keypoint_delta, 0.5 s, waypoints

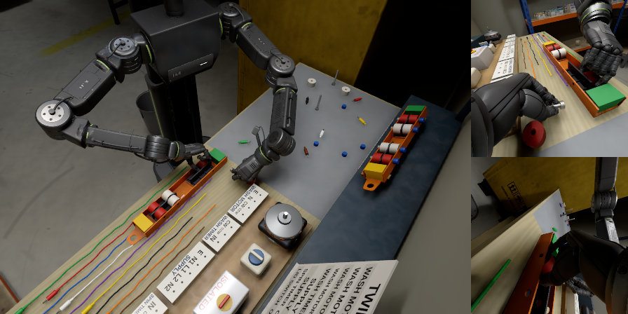R -106 857 630, 44 88 -19, 63 -14 76, 31, tips 13 9 105, 13 69 105, 5 37 61, -8 33 53, -18 33 47. L 7 849 588, -39 86 34, 62 -3 78, 2, tips 12 -29 104, 20 -43 106, 5 -44 106, -9 -36 47, -18 -35 43. Base. Camera 1748, 1 79 61, 100 -1 0

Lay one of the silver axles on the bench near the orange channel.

R500501502504497502498499495t500499500i499499500m500500500r500500500l501499503 L493528494492495502491494503t500501500i500499500m500499500r500500500l500500500 B500501500
